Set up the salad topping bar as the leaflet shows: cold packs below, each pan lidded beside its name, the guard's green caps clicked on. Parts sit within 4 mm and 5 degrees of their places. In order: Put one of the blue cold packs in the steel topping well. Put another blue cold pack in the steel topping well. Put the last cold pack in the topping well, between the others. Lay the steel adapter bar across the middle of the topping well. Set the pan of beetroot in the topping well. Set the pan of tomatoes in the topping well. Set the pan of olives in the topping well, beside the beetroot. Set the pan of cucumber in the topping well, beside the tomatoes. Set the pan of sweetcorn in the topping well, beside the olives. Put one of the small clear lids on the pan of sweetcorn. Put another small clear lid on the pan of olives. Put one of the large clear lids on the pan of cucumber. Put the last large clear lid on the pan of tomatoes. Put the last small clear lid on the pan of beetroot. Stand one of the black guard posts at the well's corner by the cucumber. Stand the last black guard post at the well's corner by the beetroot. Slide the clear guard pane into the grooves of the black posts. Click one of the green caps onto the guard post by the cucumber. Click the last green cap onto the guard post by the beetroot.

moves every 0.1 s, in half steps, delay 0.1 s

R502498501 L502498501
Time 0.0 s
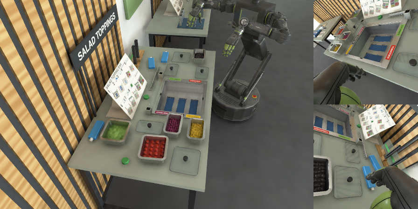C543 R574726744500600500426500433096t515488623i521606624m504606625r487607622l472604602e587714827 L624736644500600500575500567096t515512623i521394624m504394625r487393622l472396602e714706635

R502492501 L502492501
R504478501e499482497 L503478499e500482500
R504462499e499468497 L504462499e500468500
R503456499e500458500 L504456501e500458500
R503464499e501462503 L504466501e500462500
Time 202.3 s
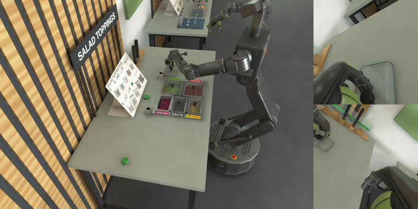C543 R607728711500600500405500533047t515516624i523577626m506577625r490540566l479539560e705695717 L518784669500600500527500404021t515474624i524439626m506436625r490460565l479461559e544729572

L501470498t501481495i498509497m500509497r500500497l501500497
L500448494r500500497e488472492
L499432483l500500498
L496424469r500500497l500500498
L491424451
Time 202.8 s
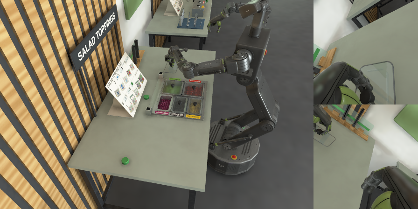C543 R607728711500600500405500533047t515516624i523577626m506577625r490540566l479539560e705695717 L518773666499600500527500404020t515472624i524439626m506436626r490460561l479461555e542724569

L488436429501498498500r500499497l500499498
L484454408
L482474397e492484404
L483488393r500499498l500499498
L484498391
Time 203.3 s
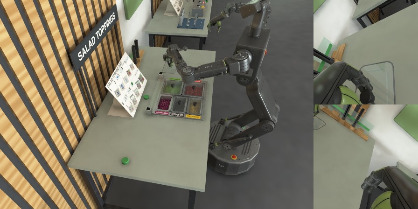C543 R607728711500600500405500533047t515516624i523577626m506577625r490540566l479539560e705695717 L514761645500600500528500404020t515472624i524439626m506436626r490459558l478460553e538718549

L482506391
L482510391t502482495r500498499l500499499
L482512391
L482516391
L481518392500498500500
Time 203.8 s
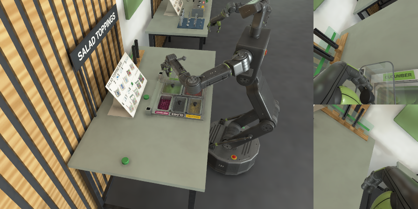C543 R607728711500600500405500533047t515516624i523577626m506577625r490540566l479539560e705695717 L509763615500600501528501404020t515472624i524439626m506436626r490457556l478458550e543718524

L483520393e535488427
L483520393498500499500
L481520392
L481518392
L481514399
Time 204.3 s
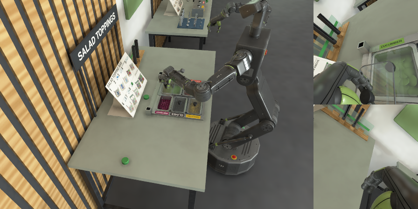C543 R607728711500600500405500533047t515516624i523577626m506577625r490540566l479539560e705695717 L504769587500600500528500404020t515472624i524439626m506436626r490457556l478458550e553716504

L484510408
L488506424
L489504444
L494500466497498501500
hold
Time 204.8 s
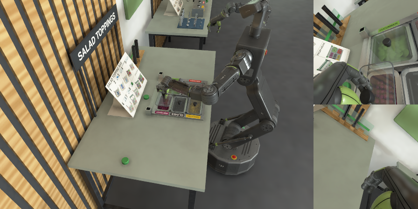C543 R607728710500600500405500533047t515516624i523577626m506577625r490540566l479539560e705695717 L500772566500600500529500404020t515472624i524439626m506436626r490457556l478458550e561713494

L503498499500500500500
hold
hold
L501508503502500494500
L501520504504500489500
